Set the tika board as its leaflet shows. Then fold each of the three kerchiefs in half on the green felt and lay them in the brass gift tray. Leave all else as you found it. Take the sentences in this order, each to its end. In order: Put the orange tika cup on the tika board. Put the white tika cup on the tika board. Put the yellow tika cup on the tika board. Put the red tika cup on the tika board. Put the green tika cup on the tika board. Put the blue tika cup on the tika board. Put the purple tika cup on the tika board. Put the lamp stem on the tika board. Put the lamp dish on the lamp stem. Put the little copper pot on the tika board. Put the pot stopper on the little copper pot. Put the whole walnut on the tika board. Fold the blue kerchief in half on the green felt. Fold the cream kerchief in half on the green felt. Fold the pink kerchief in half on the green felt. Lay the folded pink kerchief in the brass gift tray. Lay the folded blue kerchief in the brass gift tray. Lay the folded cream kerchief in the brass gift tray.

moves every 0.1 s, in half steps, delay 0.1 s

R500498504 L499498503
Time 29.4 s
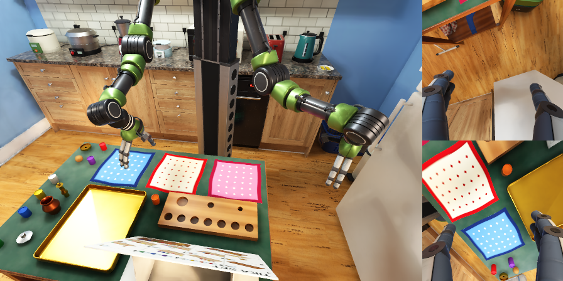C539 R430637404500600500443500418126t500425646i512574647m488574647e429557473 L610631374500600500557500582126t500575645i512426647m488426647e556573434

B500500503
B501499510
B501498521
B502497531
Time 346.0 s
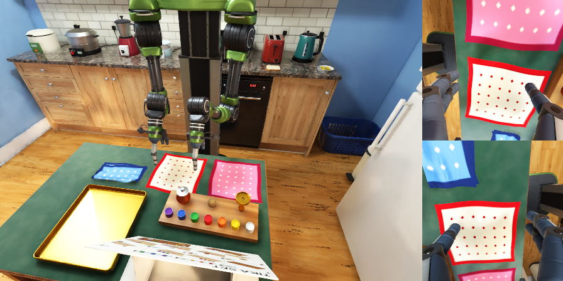C539 R442660432501600505516495599114t500434646i512565647m488565647e429648518 L486660423501600505484505401114t500567646i512435647m488435647e526648501

hold
hold
hold
hold
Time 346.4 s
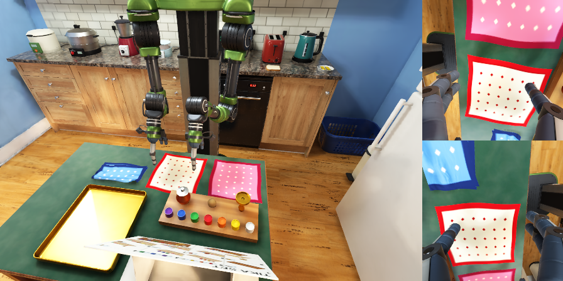C539 R441660432501600505516495599114t500434646i512565647m488565647e428648518 L485660423501600505484505401114t500567646i512435647m488435647e525648501

hold
hold
R498508502500502500500 L500508502
R498518502 L502518500500502500500
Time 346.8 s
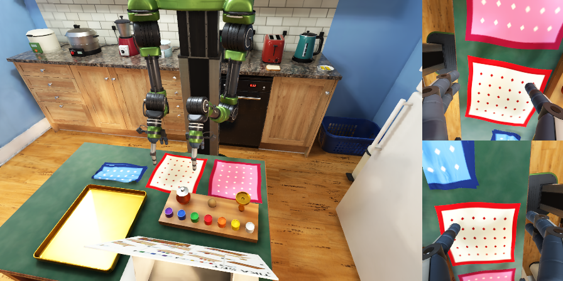C539 R441660432501600505516495599114t500434646i512565647m488565647e428648518 L485660423501600505484505401114t500567646i512435647m488435647e525648501

R499532504500506500500 L502532500500506500500
R497542505500508500500 L502542500500508500500
R497550505498510500500 L502548500500508500500
R497552505498508500500 L502552500500506502500
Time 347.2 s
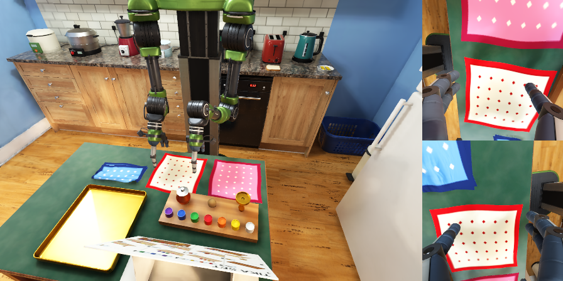C539 R441664432501600506519494598114t500434646i512565647m488565647e428649521 L486664423501600505481505402114t500567646i512435647m488435647e526649503

R499548504 L502546500
R498540502 L502540500
R500532500500502500500 L502532500
R500528502 L500528500
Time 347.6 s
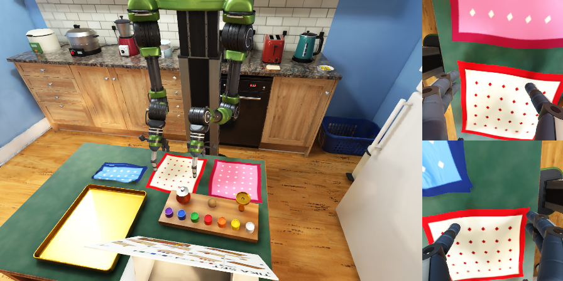C539 R441672433501600505522495597114t500434646i512565647m488565647e427649525 L486672423501600506479506402114t500567646i512435647m488435647e528649506

R500524502 L500524502
R500520502 L500520502
R500516502 L500514502
R500510502 L500510502
